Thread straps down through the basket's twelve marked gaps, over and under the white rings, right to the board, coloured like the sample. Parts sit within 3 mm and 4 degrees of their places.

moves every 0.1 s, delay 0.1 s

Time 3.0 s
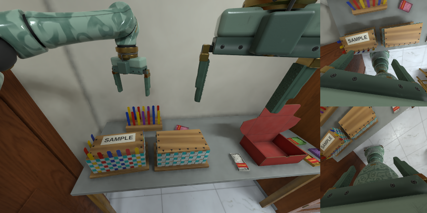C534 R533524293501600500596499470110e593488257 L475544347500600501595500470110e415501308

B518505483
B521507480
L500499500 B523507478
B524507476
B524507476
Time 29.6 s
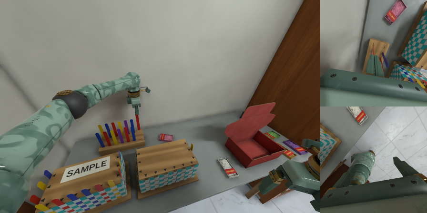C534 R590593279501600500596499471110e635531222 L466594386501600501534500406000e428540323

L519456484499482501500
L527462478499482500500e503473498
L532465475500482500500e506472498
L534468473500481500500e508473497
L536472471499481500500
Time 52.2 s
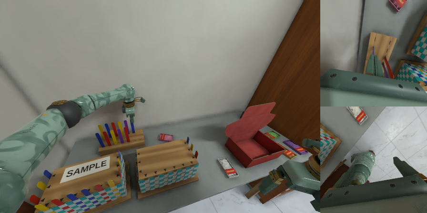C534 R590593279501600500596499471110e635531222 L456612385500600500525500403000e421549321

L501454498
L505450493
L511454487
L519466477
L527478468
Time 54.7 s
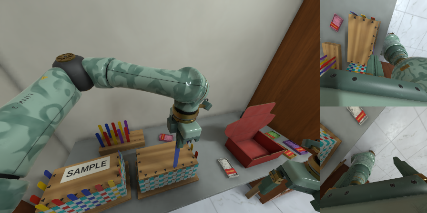C534 R590593279501600500596499471110e635531222 L518578310500600500525500403000e446518321

L500502500
hold
hold
L500501499
L501502497
L501504496
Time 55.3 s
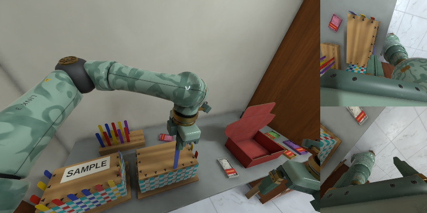C534 R590593279501600500596499471110e635531222 L518579309500600500525500403000e446519322

L500505498
L500505500
L499505501
L499505501
L499505500
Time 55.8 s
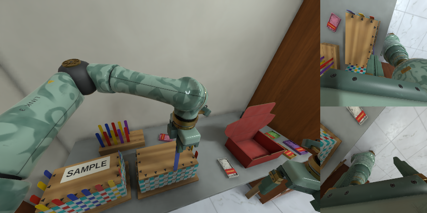C534 R590593279501600500596499471110e635531222 L518582309500600500525500403000e447521322

L500505500
L500505500
hold
hold
hold
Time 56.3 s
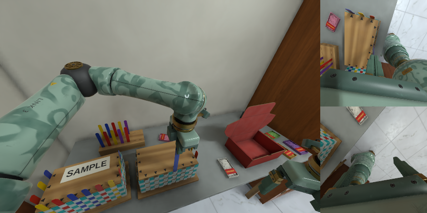C534 R590593279501600500596499471110e635531222 L518584309500600500525500403000e447522322

L500510499
L500523499
L500537499
L499545499e502534505
L499545499e501536504
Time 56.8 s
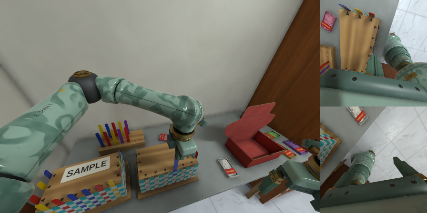C534 R590593279501600500596499471110e635531222 L518599309500600500525500403000e448532324

L499540499
L499529499
L499519499
L499511499
L499506499
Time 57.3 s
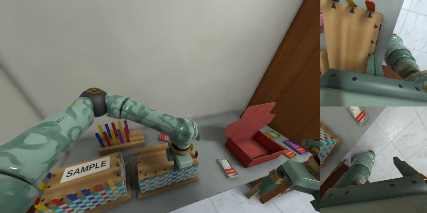C534 R590593279501600500596499471110e635531222 L518612309500600501525501403000e448542324

hold
hold
hold
L498499499499499500522
hold
L499497499500500500500
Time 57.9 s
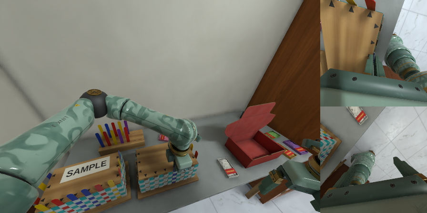C534 R590593279501600500596499471110e635531222 L518613309501600500526500403022e448543325

L500493499
L500486499
L499479501
L493474506
L486474512
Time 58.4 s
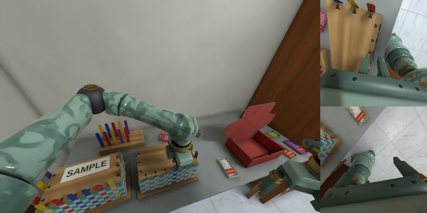C534 R590593279501600500596499471110e635531222 L517605310501600500525500403022e446537325

L475483520
L466493528
L461498532
L459500533500500501500
L459500533
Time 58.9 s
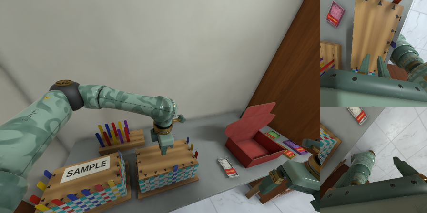C534 R590593279501600500596499471110e635531222 L499600325501600500525500403022e427535323

L460500533
L460500533
L460500533
L459500533
L460500533
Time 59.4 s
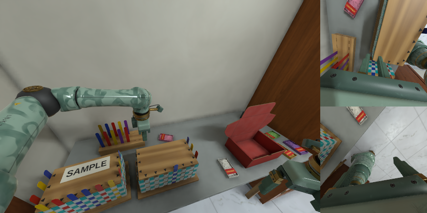C534 R590593279501600500596499471110e635531222 L478600343500600500525500403022e410538317

L460499533
L460499533
L460500532
L461501531
L469506526
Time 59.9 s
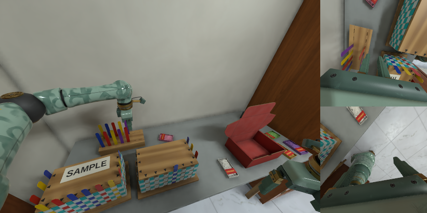C534 R590593279501600500596499471110e635531222 L456600361501600500525500403022e401540313

L479512518
L489513509
L497510502
L500506500
hold
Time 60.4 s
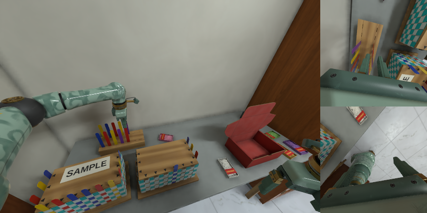C534 R590593279501600500596499471110e635531222 L450606366500600500525500403022e401543313

L500501499
hold
hold
hold
L501505500
L501512499
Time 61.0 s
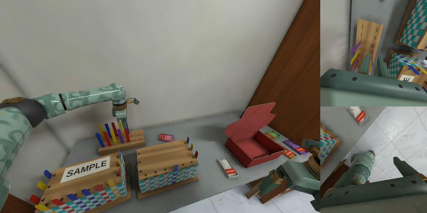C534 R590593279501600500596499471110e635531222 L450606366500600500525500403022e401544313

L500517499500499500500
L500517499
L500514500
L500508500
L500503499
